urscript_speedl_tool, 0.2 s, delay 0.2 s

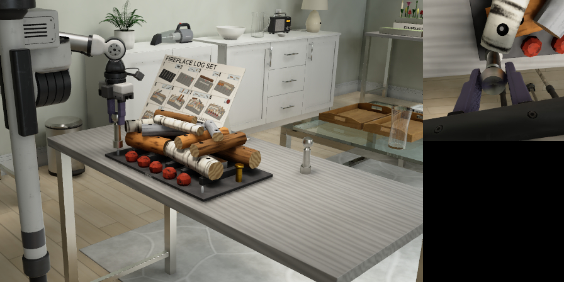R -288 437 1581, 0 100 0, 78 0 -63, 33. Base. Camera 565, 1 30 95, 100 -2 0

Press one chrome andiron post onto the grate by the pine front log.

speedl(in_tool([0.000, 0.001, 0.004, 0.00, 0.00, 0.00]), a=5)
rq_move(255)
set_base([0.000, 0.000, 0.00])
